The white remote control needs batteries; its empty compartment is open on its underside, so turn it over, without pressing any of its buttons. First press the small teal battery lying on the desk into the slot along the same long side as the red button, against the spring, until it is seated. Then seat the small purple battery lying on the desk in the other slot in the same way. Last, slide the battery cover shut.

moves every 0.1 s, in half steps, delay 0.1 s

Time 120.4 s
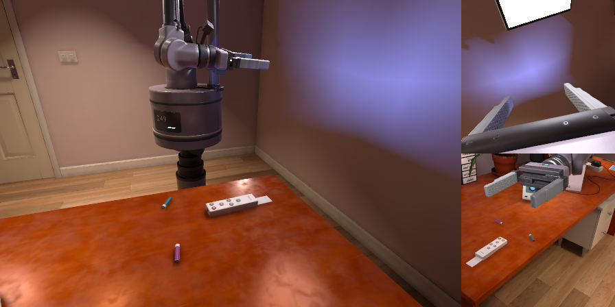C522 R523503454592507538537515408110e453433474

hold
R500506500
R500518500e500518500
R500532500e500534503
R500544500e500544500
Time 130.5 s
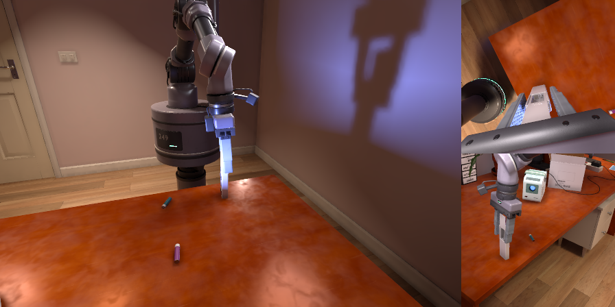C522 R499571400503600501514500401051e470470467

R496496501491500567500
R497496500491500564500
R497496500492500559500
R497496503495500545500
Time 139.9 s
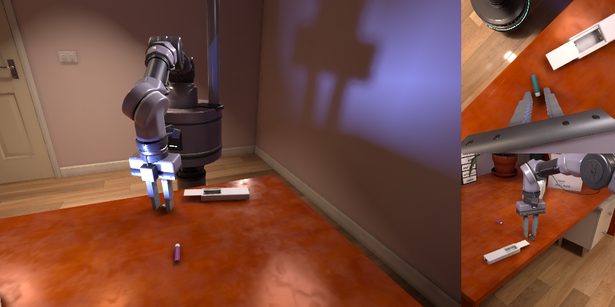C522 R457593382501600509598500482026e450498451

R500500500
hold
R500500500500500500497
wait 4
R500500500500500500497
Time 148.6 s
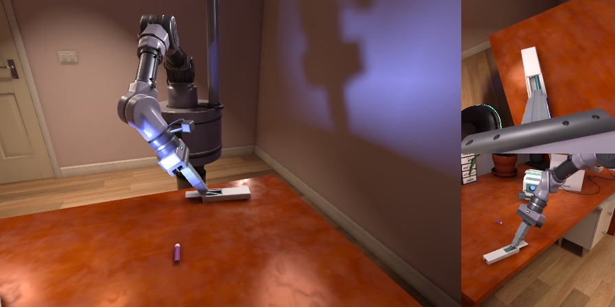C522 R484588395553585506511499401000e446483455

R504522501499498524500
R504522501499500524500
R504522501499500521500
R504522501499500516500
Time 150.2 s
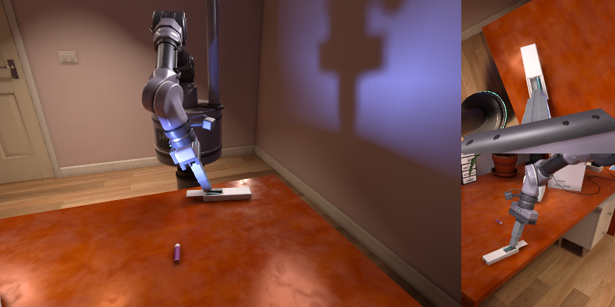C522 R486586396536593511512507401000e453480457

R513502504518502493500
R509504503513500496500
R504510501
R500510500
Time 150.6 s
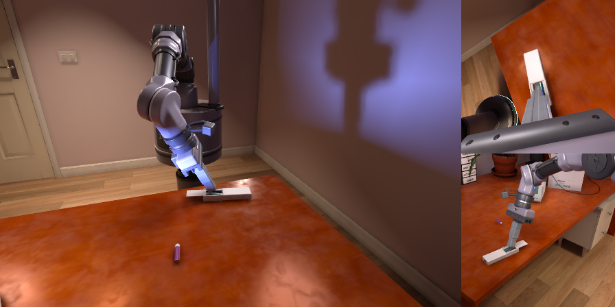C522 R489587397540589521512518402000e453490454

R500508500
R500508500
hold
R500498500
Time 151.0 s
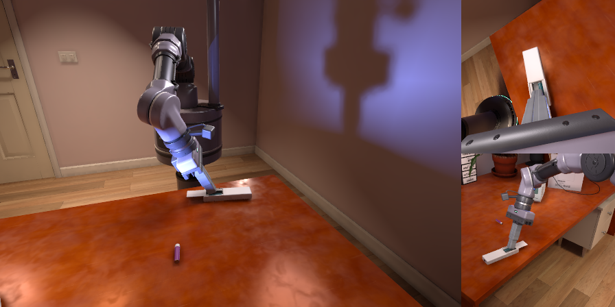C522 R489588397540589521512518402000e453492453

R500494500
R499488499496500499500
R496484499490500499500
R493484499484500499500
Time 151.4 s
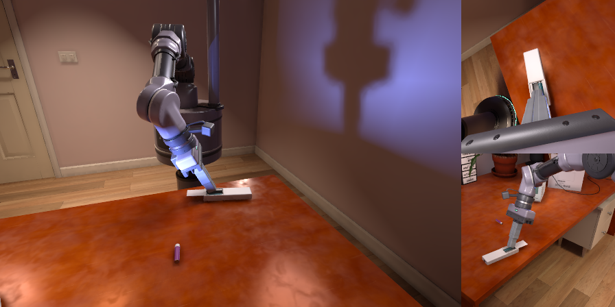C522 R488586397540590518512514402000e453487454

R490484499480500497500
R490488499483500497500
R493492499487500499500
R496496499
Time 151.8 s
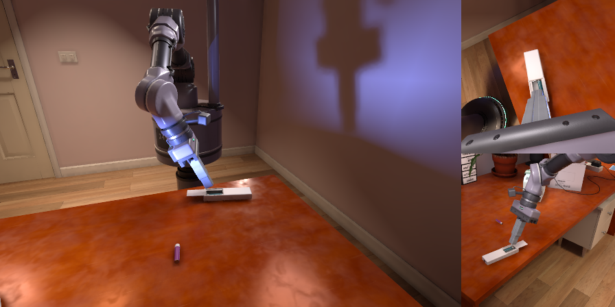C522 R486583396542590507512502401000e451479458

R497498500497500500500
R500500500
hold
hold
hold
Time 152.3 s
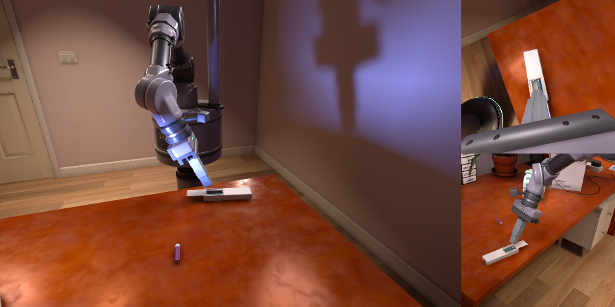C522 R486583396542591505512500401000e451477459

R500500494496496501526
R497498486492490503500
R494494477483480506500
R490492468475470506500
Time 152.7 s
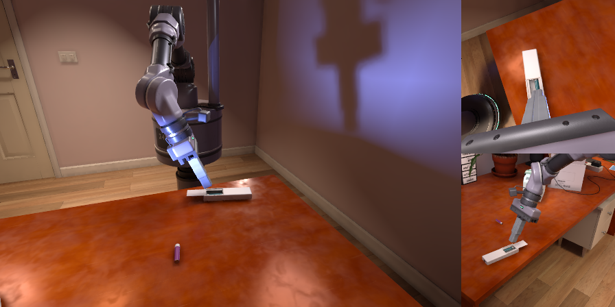C522 R486583394540591503518495402000e451477459

R490488456469464509500
R488488449465458513500
R487490448463454515500
R485492446462454516500
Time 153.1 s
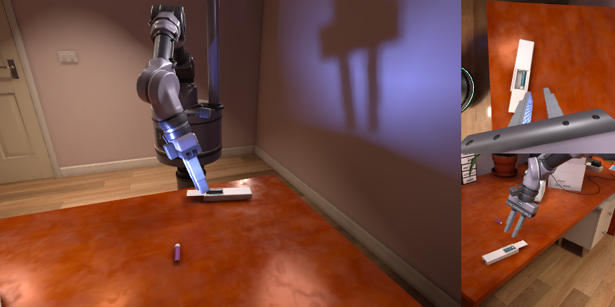C522 R483580384534594491547475416026e452477459

R487496445463454517500
R487498445465454522500
R487500445466454523500
R487502445468454524500
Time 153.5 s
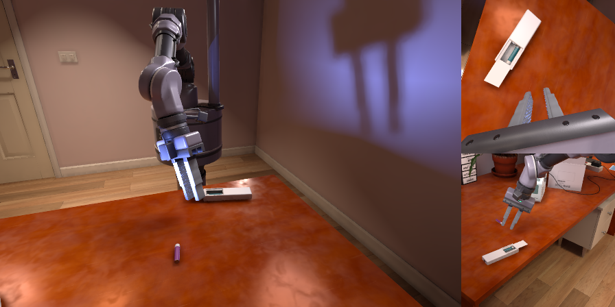C522 R480579372526594477577465447026e453478458

R485504446468456527500
R487508448469456529500
R487510448472456531500
R485512446473458533500
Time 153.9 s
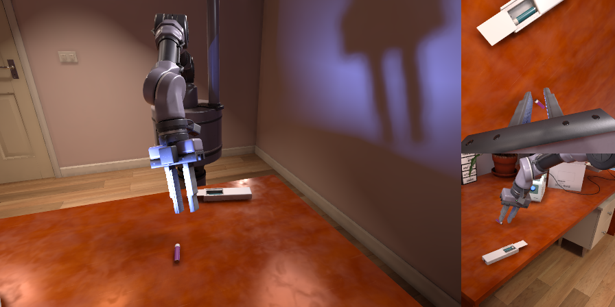C522 R477580360518591463596476485026e455483456

R488510452476462530500
R491510463479470524500
R494508475486480517500
R496506484492488511500
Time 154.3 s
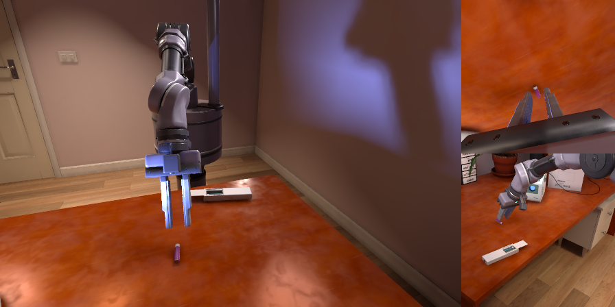C522 R474583350510587452599497516026e456490454

R499504493
R500502497499498501500
R500500500
hold
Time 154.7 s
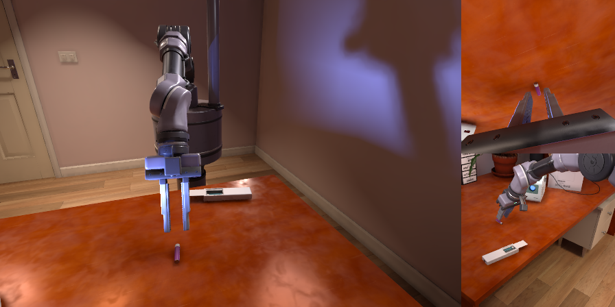C522 R474583349509587451598500519026e456490454

R500502500
R501508496
R501514493
R501520487
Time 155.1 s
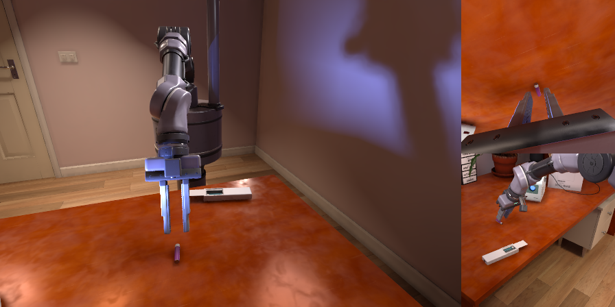C522 R474585348509587451598500519026e457492453

R503528483
R503530483
R503524486
R501514490
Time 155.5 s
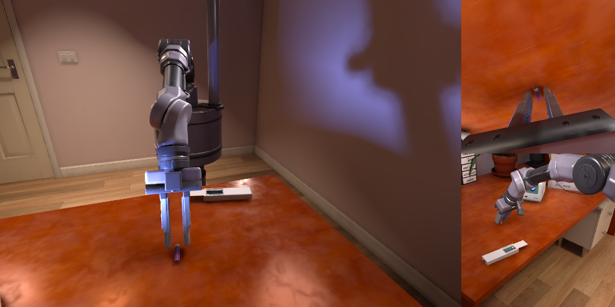C522 R475590345509587451598500518026e457500452

R501510496
hold
hold
hold
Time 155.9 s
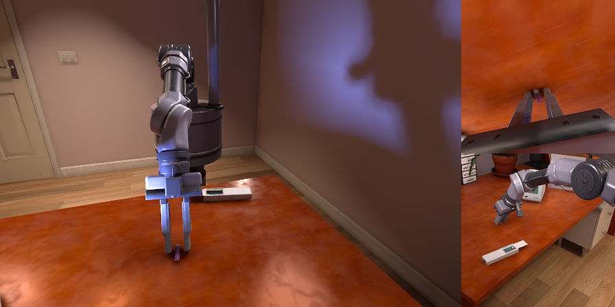C522 R475592344509587451598500518026e457504451

R500500500500500500497
hold
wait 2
R500500500500500500497
hold
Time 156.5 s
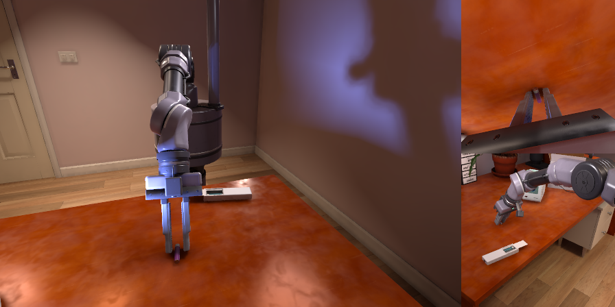C522 R475592344509587451598500518023e457504451

R500500500500500500497
hold
R500500500500500500497
hold
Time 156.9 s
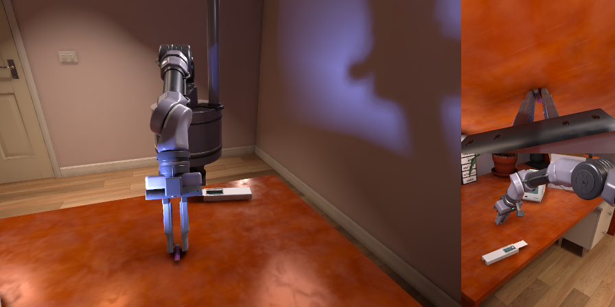C522 R475592344509587451598500518017e457504451

R500500500500500500497
hold
R500500500500500500497
hold
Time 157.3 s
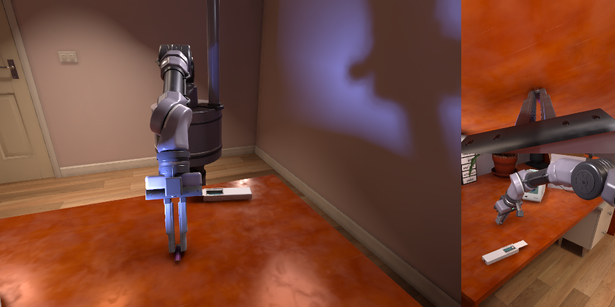C522 R475592344509587451598500518009e457504451

hold
hold
R500496500
R500490500
R501482504501504499500
